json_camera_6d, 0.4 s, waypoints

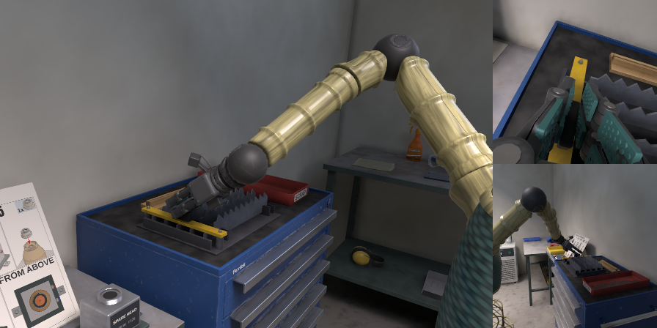R -164 101 1002, -72 44 54, 52 -18 84, 13. Base. Camera 1398, 7 -97 -25
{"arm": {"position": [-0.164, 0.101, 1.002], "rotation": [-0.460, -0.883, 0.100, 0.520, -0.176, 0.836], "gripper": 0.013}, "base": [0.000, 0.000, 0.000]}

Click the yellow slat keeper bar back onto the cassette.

{"arm": {"position": [-0.164, 0.099, 1.001], "rotation": [-0.460, -0.882, 0.100, 0.520, -0.175, 0.836], "gripper": 0.025}, "base": [0.000, 0.000, 0.000]}
